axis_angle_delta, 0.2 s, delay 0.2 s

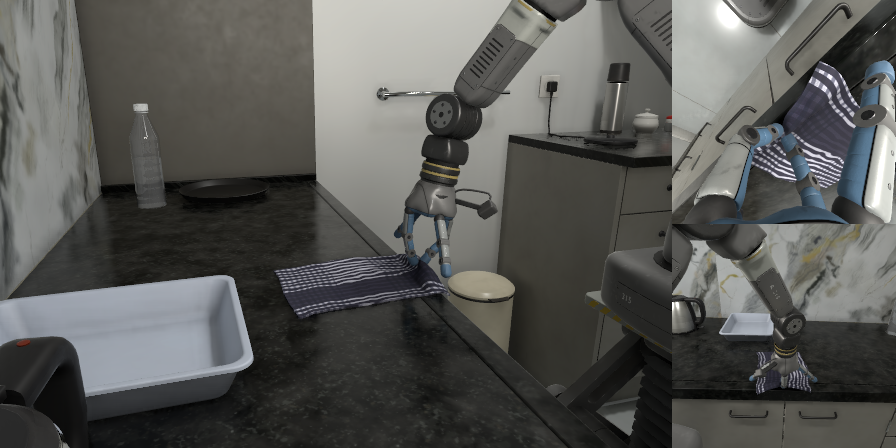R 320 -261 850, 22 0 -98, 98 1 22, 2, tips 0 -10 124, 95 0 110, 0 5 126, -96 0 109. Camera 636 452 1134, -23 -93 -28, -97 25 -1

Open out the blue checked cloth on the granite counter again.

position: 4.3 0.3 5.7; gripper: 0.0; thumb: 0.0 1.3 -0.7; index: -0.8 0.0 0.6; middle: 0.0 -2.0 -1.5; ring: 0.9 0.0 0.7
